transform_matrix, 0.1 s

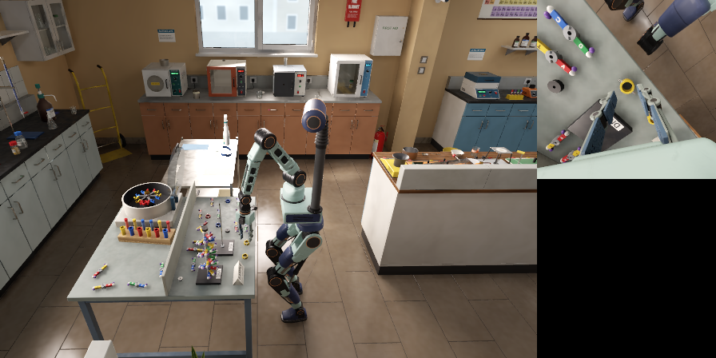R 322 156 55, 0 0 -100, -89 46 0, 46. Base. Camera 279 1688 1351, -5 -86 -51, -100 5 1
matrix: -0.464 -0.886 0.003 0.322 -0.886 0.464 0.004 0.156 -0.005 -0.001 -1.000 0.055; gripper: 0.046
base: 0.000 0.000 0.000

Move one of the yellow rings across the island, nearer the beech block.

matrix: -0.467 -0.884 0.003 0.320 -0.884 0.467 0.005 0.156 -0.006 -0.001 -1.000 0.052
